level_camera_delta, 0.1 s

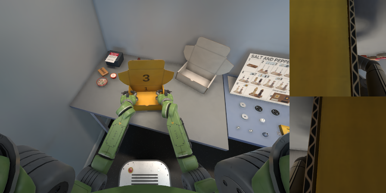R 122 690 478, -1 57 82, -100 1 -1, 5, tips 17 -13 145, 18 8 142, -18 7 143, -18 -13 144. L -103 687 466, -4 58 81, -100 -1 -4, 18, tips 18 11 145, 18 -23 145, -18 -12 146, -18 11 145. Base. Head 0 57. Camera 734, 0 84 55, 100 0 0

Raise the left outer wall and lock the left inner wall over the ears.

R499516499500500501495t501511495i500496499m500489495r500511496 L499514501500499500485t500489495i500515495m500520491r500482492 B500500500
